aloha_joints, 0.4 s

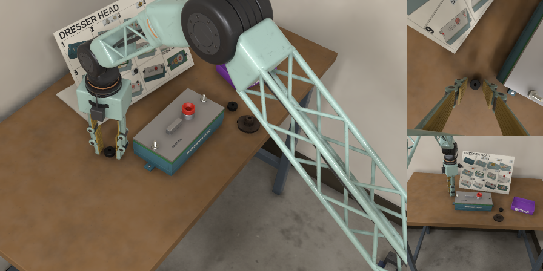R joints 8 57 79 0 45 -120, 950 -134 32, 0 0 -100, -93 -37 0, 49. Torso joints 148. Camera 202 599 1249, 35 -57 -74, -81 -58 7
[0.144, 0.991, 1.372, -0.003, 0.781, -2.089, 0.28, 0.148]

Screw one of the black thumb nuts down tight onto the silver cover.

[0.144, 0.991, 1.373, -0.003, 0.779, -2.089, 0.10, 0.148]
